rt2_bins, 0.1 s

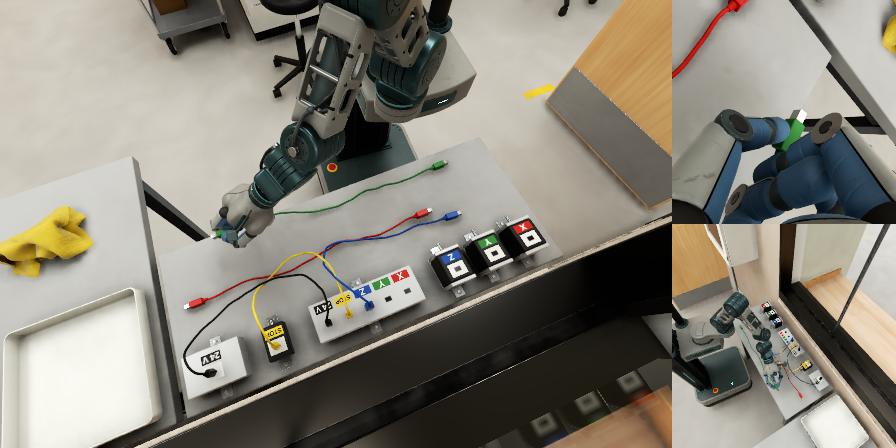R 381 -508 76, -1 -70 -72, -99 -8 8, 8, tips 0 -7 157, -17 0 122, 0 20 159, 23 0 93. Base. Camera 692 -316 717, -38 7 -92, 27 96 -4

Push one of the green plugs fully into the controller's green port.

0 133 135 144 130 146 148 255 128 128 128 128 128 128 128 128 128 128 128 128 128 128 128
